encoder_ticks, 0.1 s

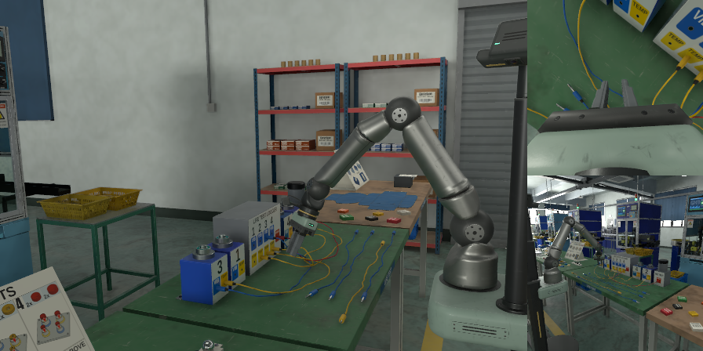R joints -9 25 -14 113 47 32 -82, 573 41 108, 32 28 -90, 66 -75 0, 23. Torso joints 519. Base. Camera 52 1442 587, 40 -91 -15, -92 -40 -3
1947,2331,1888,3336,2582,2417,1111,23,519,0,0,2048

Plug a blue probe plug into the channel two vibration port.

1960,2302,1929,3384,2581,2427,1023,23,519,0,0,2048
